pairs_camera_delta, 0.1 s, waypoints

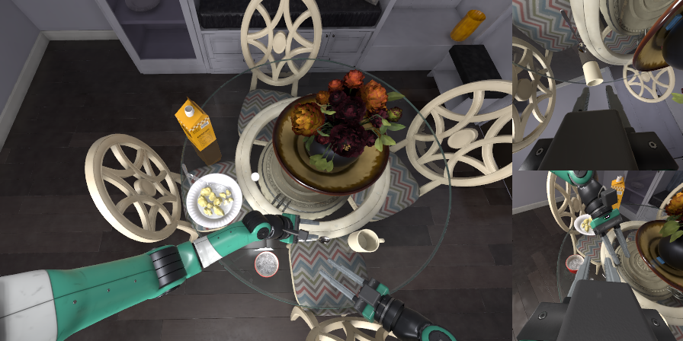R 194 263 598, -61 -29 73, 66 -70 27, 26. L 190 192 722, 78 20 59, 13 -98 16, 31. Base. Head 42 69. Camera 935, 0 -36 -93

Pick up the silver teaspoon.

R: position x=+0 y=+0 z=+0 rotation rx=+0.1 ry=+0.0 rz=+0.0 | L: position x=+9 y=+22 z=-4 rotation rx=-11.6 ry=+0.3 rz=-8.0 grip=+1 | base forward=+0 left=+0 turn_left=+0.1 | head pan=+0.7 tilt=+0.0
